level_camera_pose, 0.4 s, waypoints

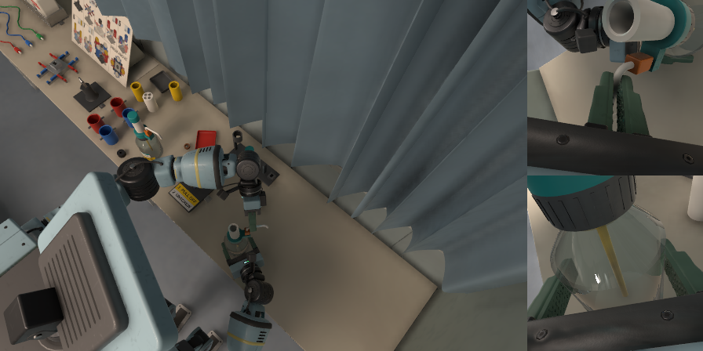R -87 1219 316, -39 33 86, 91 0 41, 82. L -27 1059 322, 5 78 -62, -11 63 77, 6. Base. Camera 1282, 1 91 42, 100 -1 0
R478805329461533586591500541082 L493765331505578438489563577006 B500500500

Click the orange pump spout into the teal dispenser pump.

R478805329461534586591501542072 L493765331505578438489562578036
